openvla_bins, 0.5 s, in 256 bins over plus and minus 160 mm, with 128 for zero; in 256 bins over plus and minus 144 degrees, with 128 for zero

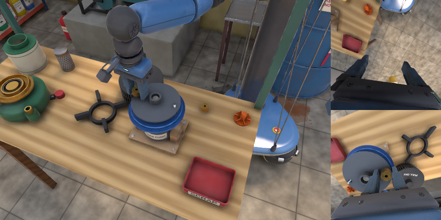R -82 -55 713, 5 60 80, -87 -37 33, 36. L 377 -1 469, 4 60 80, 99 10 -13, 94. Base. Camera 716, -4 -60 -80

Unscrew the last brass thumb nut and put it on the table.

128 128 129 128 130 130 0 128 128 128 128 128 128 255 128 128 128
